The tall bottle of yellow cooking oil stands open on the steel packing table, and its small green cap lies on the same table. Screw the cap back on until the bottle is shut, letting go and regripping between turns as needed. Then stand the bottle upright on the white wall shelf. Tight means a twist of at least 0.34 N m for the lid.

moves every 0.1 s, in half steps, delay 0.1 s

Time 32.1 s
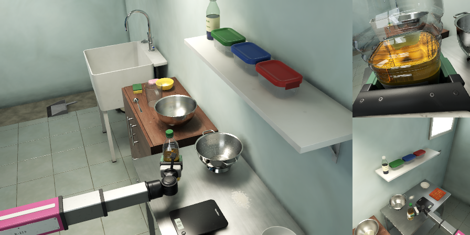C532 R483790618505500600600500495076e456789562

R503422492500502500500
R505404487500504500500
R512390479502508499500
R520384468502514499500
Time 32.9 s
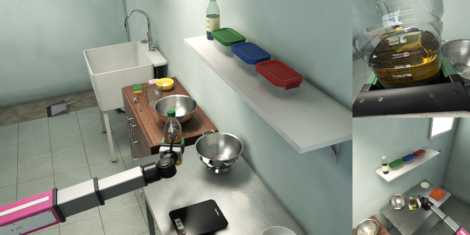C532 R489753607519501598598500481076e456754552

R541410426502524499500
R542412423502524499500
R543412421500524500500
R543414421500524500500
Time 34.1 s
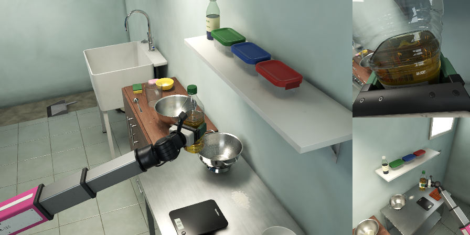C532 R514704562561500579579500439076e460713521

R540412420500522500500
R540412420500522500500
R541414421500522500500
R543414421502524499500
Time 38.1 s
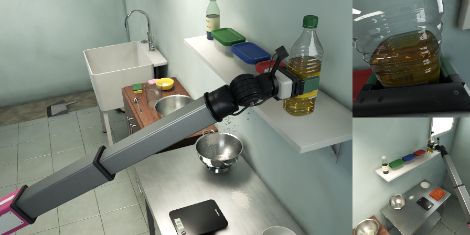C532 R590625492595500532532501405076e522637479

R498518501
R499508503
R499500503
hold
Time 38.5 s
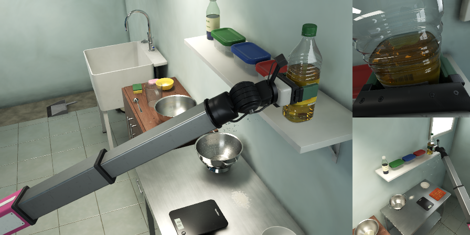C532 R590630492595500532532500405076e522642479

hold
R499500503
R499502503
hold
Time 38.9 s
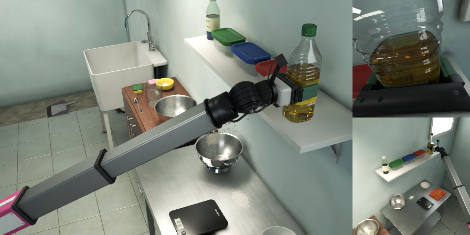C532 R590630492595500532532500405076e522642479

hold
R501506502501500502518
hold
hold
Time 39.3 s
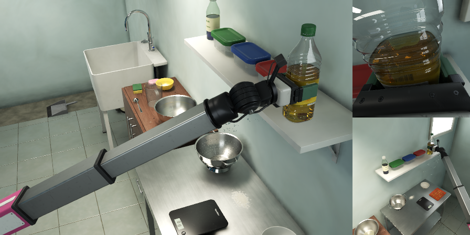C532 R590630492595500532532500405076e522642479

hold
R496498500
R485496496
R469494491
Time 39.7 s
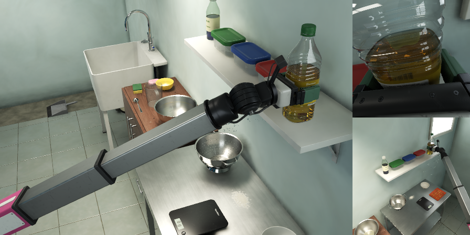C532 R590631492595500532532500405094e522643479

R451494486
R437496482
R431496478
R430498477
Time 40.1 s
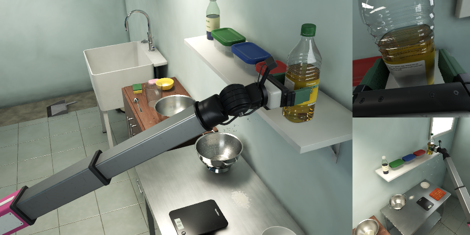C532 R582631489595500532532500405094e513642477

R437498480
R443500484
R451498486
R461498488
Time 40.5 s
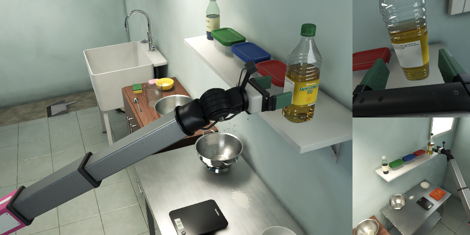C532 R568631484595500532532500405094e501643473

R477498494
hold
hold
hold
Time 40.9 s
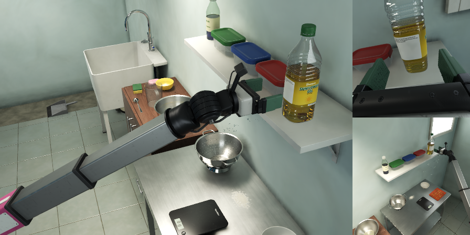C532 R563631483595500532532500405094e495643471

hold
hold
R501498502
hold
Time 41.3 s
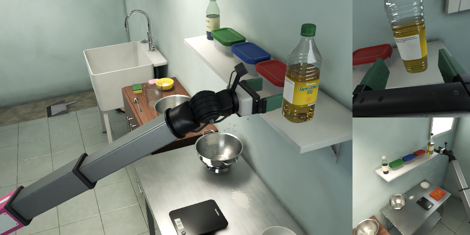C532 R563631483595500532532500405094e496643471

hold
hold
hold
hold
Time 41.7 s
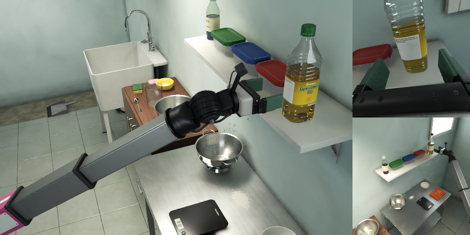C532 R563631483595500532532500405094e496643471

done
